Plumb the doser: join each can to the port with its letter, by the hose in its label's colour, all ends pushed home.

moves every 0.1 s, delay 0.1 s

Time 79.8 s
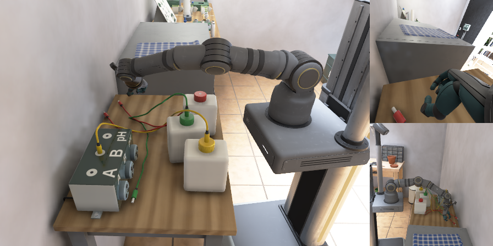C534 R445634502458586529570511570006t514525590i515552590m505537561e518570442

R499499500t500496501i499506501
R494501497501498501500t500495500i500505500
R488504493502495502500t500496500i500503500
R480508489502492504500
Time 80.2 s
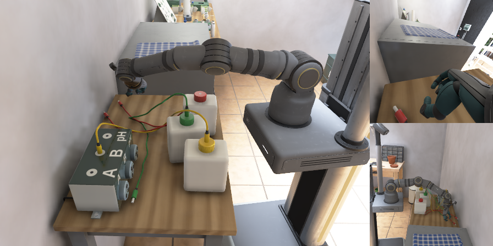C534 R444634502457586529569511571013t514521590i514558591m505537563e518570442

R475511487502490505500
R476516488503490505500
R480519490503491505500
R487520493502493504500
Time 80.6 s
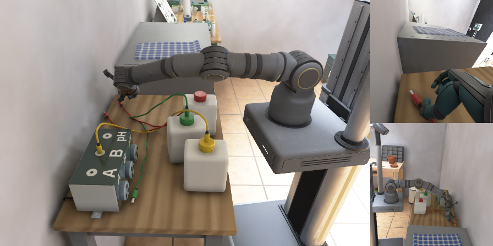C534 R436639497450582526560511579015t514520590i514558591m505537563e517575441

R493518496501494503500
R497515499
R499512500
hold
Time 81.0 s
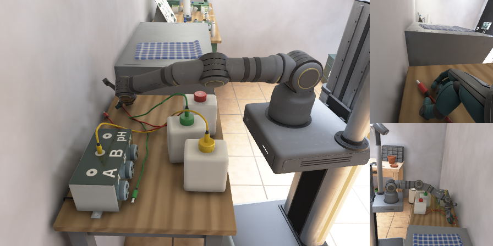C534 R433645496446580524555512583015t514520591i514558591m505537563e517580441

R500503500
Ri499501501
Rt500503500i499499501
Rt501505500i500496501
hold
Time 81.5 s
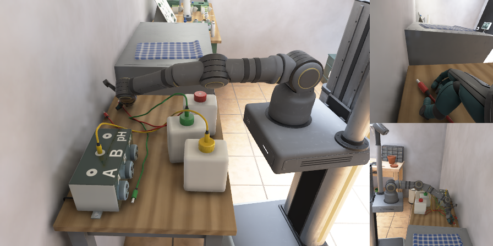C534 R433645496446580525555512583013t514521591i515558591m505537563e517581441

Ri500496501
Rt500502500i500496501
Rt500502500i500496501
Rt500502500i500496501
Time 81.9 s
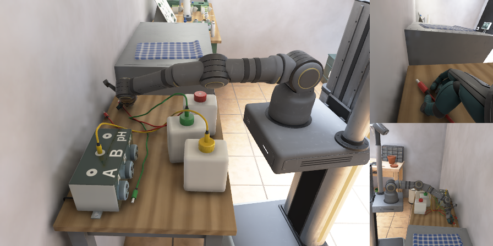C534 R433646496446580524555512583007t515525591i515553591m505537563e517581441

Rt500503500i500496501
Ri500496501
Rt499503500i500496501
Rt499503500i500496501
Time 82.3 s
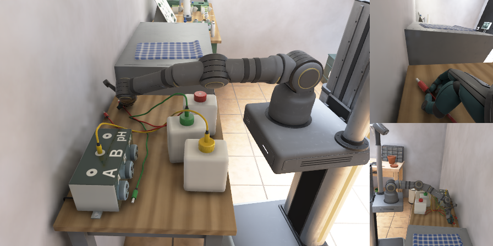C534 R433646496446580524555512583001t515528591i516548591m505537563e517581441

Rt500504500i500498500
Rt500500499
Rt501505497i501495497m500500499
Rt501509495i502491495m500500497
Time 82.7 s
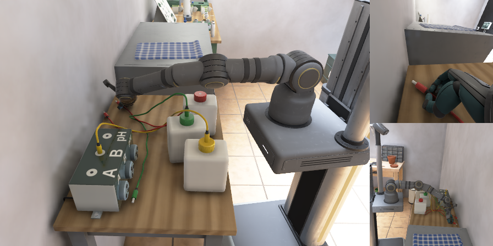C534 R433646496446580524555512583000t514529591i516546591m505537563e517581441

Rt501512494i502489494
R500500500m500500497
R500495500m500500497
R500489500500500500500
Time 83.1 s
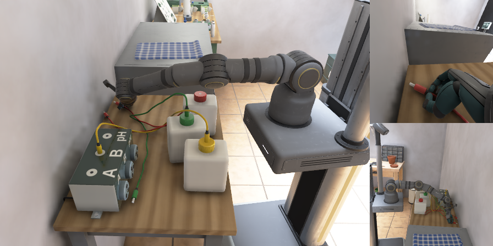C534 R433646496446580524555512583000t515530590i516545591m505537559e517581441

R500481500502498499500t501510495m500500497
R500477500504496497500t501507497i501493497
R500474500507493495500t501506497i501494497m500500497
R500474500508492493500
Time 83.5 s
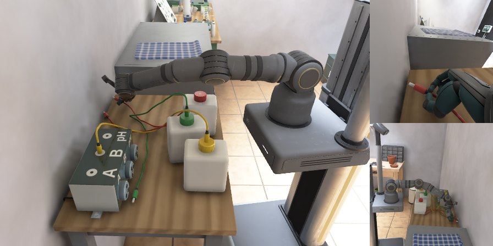C534 R433639496446581525552508585000t514530591i517545592m505537556e517577439

R500476500508492494500m500500498
R500482500507494495500m500501498
R500489500
hold
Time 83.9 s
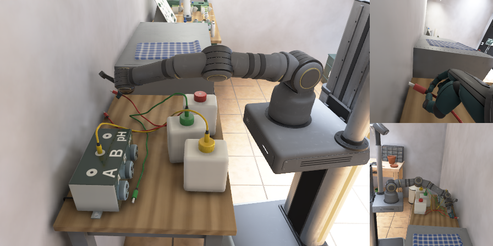C534 R433632496450582528544497590000t514530591i517545592m505537553e518573436

hold
hold
R502497498497502500500
R504493495494504500500
R510488494489507501500
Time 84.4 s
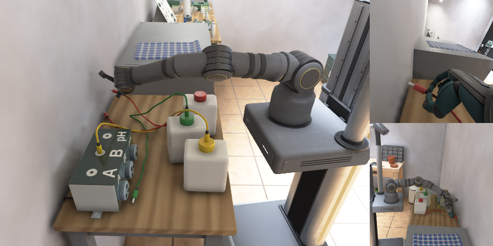C534 R433631496450582528545497589000t514530591i517545592m505538553e518572436

R515485495485509501500
R520482498482510501500
R522482501480511501500t501508497i500493496
R523482503479512501500t501507497i500494496
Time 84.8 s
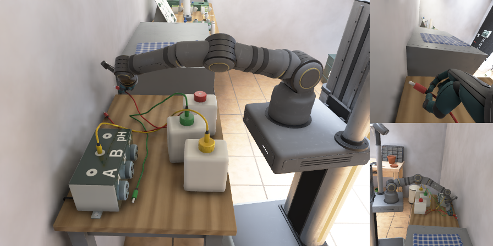C534 R438626493452585519553511584000t514530591i517544592m505538553e520564437

R523483504479512500500t501508496i500493495
R523482504479512500500t501507496i499494496
R523483504480512500500t501508496i499492496
R522483502480512500500t501507496i500494496
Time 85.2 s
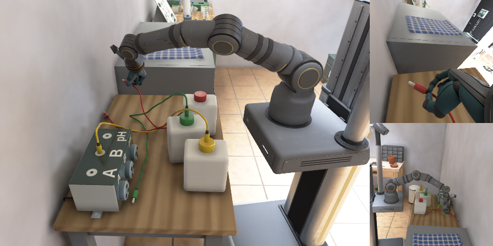C534 R446620494452588504564532570000t514530591i518544592m505538553e524553443

R522483501480511500500t501506497i501494497
R522483500479511500500
R522483498479511500500t502507497i501493496
R521483496479512500500t502509496i502492495
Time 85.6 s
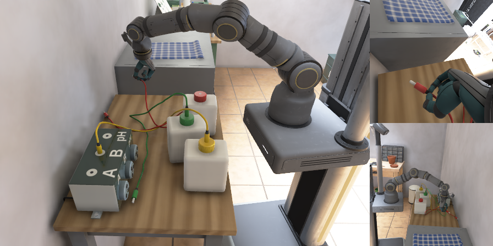C534 R454614494451586489573548549000t514530591i516544592m505538553e528546449

R521484495480512500500t502507497i501493496
R520484494480511500500t501509496i500492495
R520485493479511499500t502510495i502491494
R520485492479511499500t502511494i502490493
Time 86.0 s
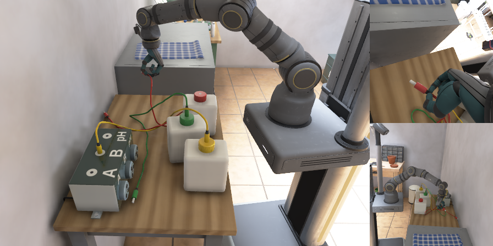C534 R461608492448581475578558525000t514530591i516544592m505538553e532541454

R520486491479511499500t502512493i501489492
R520487489479511499500t502513493i502488492
R520488489479511499500
R520488488479511499500
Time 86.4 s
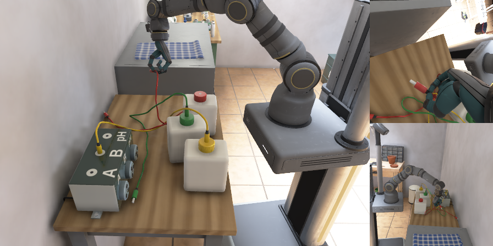C534 R469602487443572461580560495000t514531591i516544592m505538553e538536459

R520488487480511499500
R520488486480511499500
R521489486479511499500
R521489485479510498500
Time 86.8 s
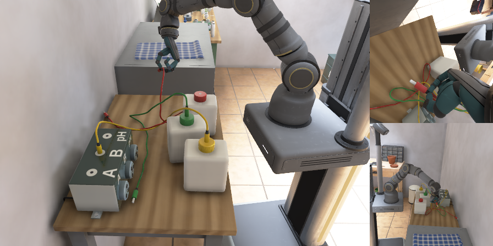C534 R475598483438563454578556472000t514531591i516544592m505538553e542533460

R521490484479510498500
R521491483480511497500
R522491482479511497500
R523492482480511497500t502511494i502490493
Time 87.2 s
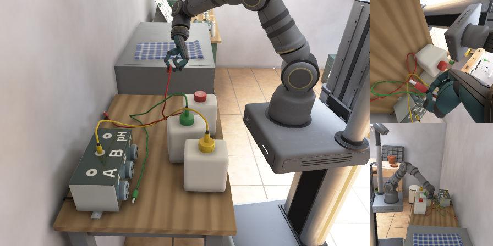C534 R483594477432552448573544449000t514531591i516544592m505538553e547529461

R524492481479511497500t502510495i502491494
R525494479480511496500t502508496i502492495
R527494478480511496500t501506497i501494497
R529496477482512495500
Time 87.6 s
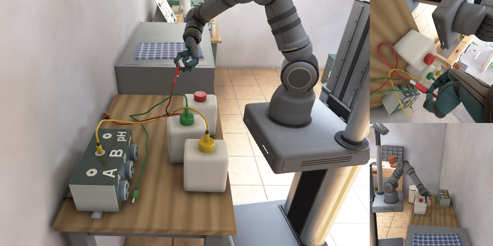C534 R491591470426540446566526429000t514531591i516544592m505538553e553525461

R530497476483512494500t502506497
R529500477485511494500t502507497i502493496
R527502479488509494500t502508496i502492495
R522506484492507495500t502510495i501491494
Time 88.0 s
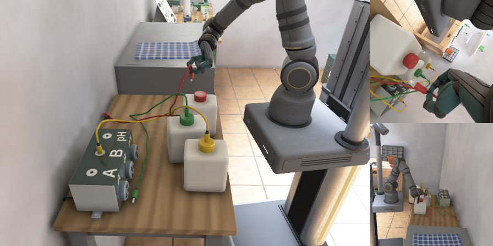C534 R502590461420534450555506417000t514530591i516544592m505538553e562521458

R516507488496505496500t502511494i500490493
R508507494498503497500t502507497i501493496
R503505497t501506497i500494496
R500503500
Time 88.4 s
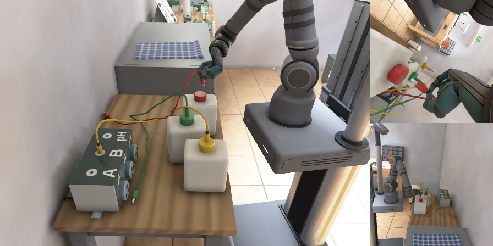C534 R508592456418534454548496412000t514531591i518544592m505538553e567520457

hold
hold
R499500500
hold
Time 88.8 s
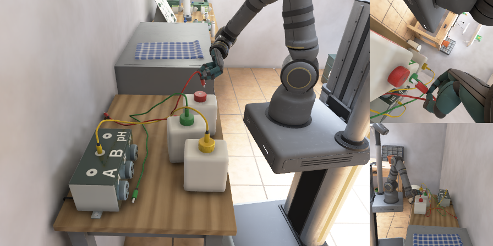C534 R508593456418535454548496412000t514531591i516544592m505538553e566520457

hold
hold
R499500500
R499500499
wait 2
R499500500
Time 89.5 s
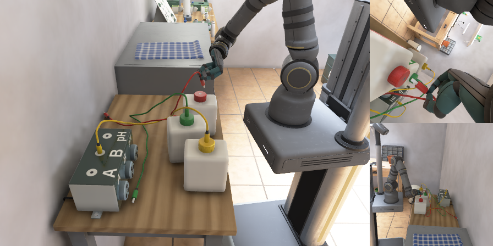C534 R508593456418535454548496412000t514531591i516544592m505538553e566520457

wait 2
R499500500497501502500
R498500500494502505500
R498501501492503506500
R497501501491504507500
R498503501491504507500
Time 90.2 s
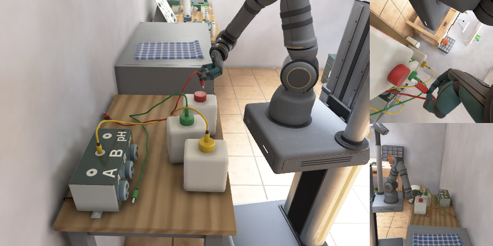C534 R507593456416528454547493412000t514531591i516544592m505538553e564521458

R498503500491504507500
R499503500491504507500
R499503500491504507500
R499503500492503507500
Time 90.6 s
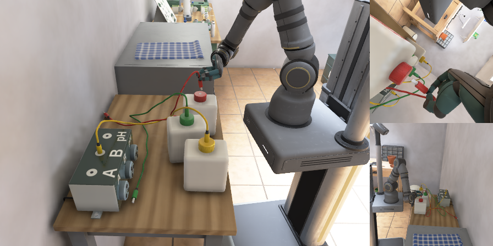C534 R507594456412516455543488411000t514531591i516544592m505538553e559523461

R499503500493503506500
R500503500
hold
R500501499e501501504
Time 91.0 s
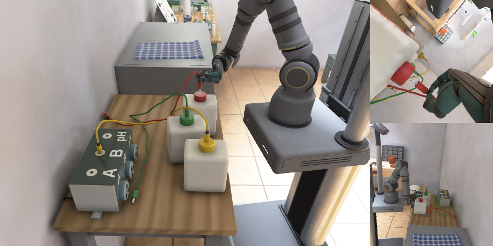C534 R507594456409505458541483410000t514531591i516544592m505538553e554526464

hold
R499500500
hold
hold
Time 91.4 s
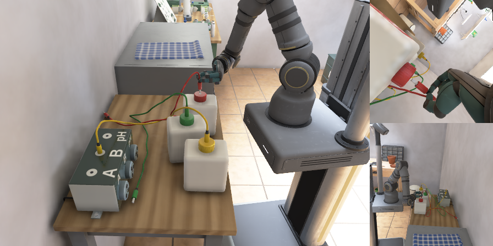C534 R507595456409505458541483410000t514531591i516544592m505538553e555526465

R500501500
R501503500
R501505500
R500506500e498504506
R500505500e500503507
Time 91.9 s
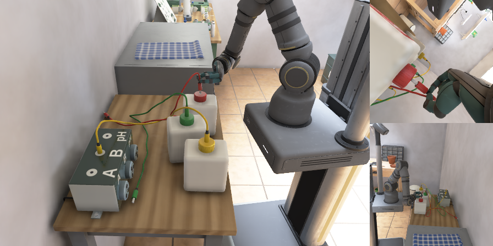C534 R507596456409505458541483410000t514531591i516544592m505538553e554526465

R500504501e501502507
R501503501e500502504
R501503501t502508496i502493495e499502503
R501503501t502509496i502491495e499502502
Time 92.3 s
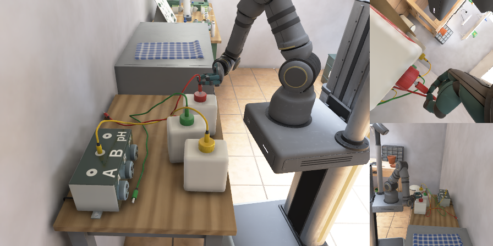C534 R507597456409505458541483410000t513531591i516544592m505538553e554527468

R501503501t503510495i501490494
R501503501505500498500t503511494i500490493
R500502501510500496500t504512493i502488492
R500501500514500495500t504513493
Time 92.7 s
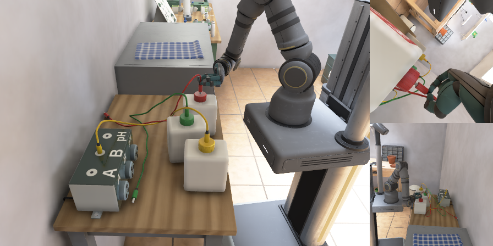C534 R508598457409506458541484410000t512531591i516544592m505538553e555527468

R499501500515500496500
R499502500510500497500
hold
R499502500501500499500
